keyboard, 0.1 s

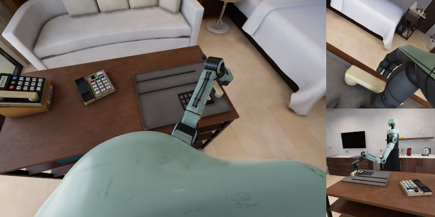R 329 671 566, -5 99 16, 96 0 28, 53, tips 19 20 148, 31 92 150, 8 92 150, -13 48 80. Base. Head -20 60. Camera 1527, 0 87 49, 100 0 0

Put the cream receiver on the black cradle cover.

> a1 f4 w1 x18 thumb 0 4 0 index 0 -3 0 middle 0 -4 0
